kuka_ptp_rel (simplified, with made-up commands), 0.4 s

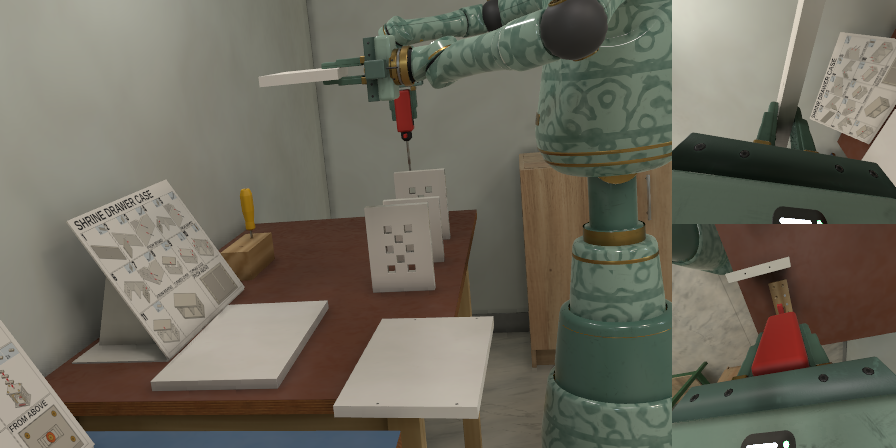R joints 75 64 -79 95 116 -106 -22, 448 -391 1120, -1 0 -100, 100 -7 -1, 42. L joints 45 69 -63 126 -15 -53 21, 529 273 1264, 99 -16 1, 1 1 -100, 17. Torso joints 508. Base. Camera 301 1728 1297, 16 -96 -21, -98 -14 -11

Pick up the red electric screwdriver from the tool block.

R: PTP_REL {A1 -9.14, A2 -3.03, A3 -0.66, A4 -5.17, A5 -10.17, A6 11.98, A7 -6.63}
R: GRIP(31.8)
L: PTP_REL {A1 -11.18, A2 -4.63, A3 -6.28, A4 -2.21, A5 -21.37, A6 -4.30, A7 12.58}
L: GRIP(0.0)
